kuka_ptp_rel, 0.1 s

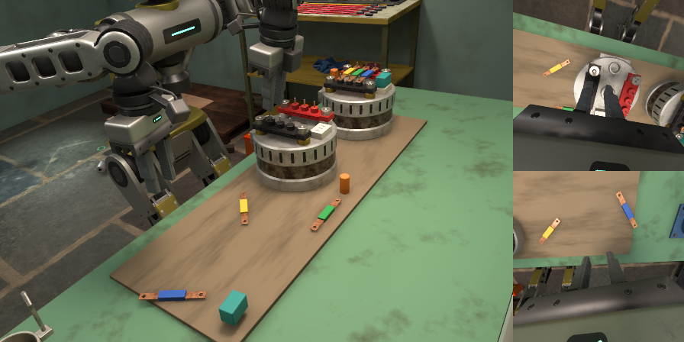R joints 123 72 -113 107 -78 95 23, 396 -355 998, 0 0 -100, 19 -98 0, 30. L joints 107 -1 -93 70 -63 96 72, 410 -67 1022, -19 0 -98, -1 100 1, 22. Torso joints 370. Base. Camera 890 -689 1338, -56 64 -52, 79 61 -10

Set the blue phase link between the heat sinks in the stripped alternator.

R: PTP_REL {A1 -2.47, A2 -0.15, A3 -0.57, A4 -3.07, A5 -1.48, A6 -2.59, A7 -6.85}
L: PTP_REL {A1 0.60, A2 4.41, A3 0.13, A4 5.49, A5 -0.35, A6 -0.67, A7 0.96}
L: GRIP(24.6)
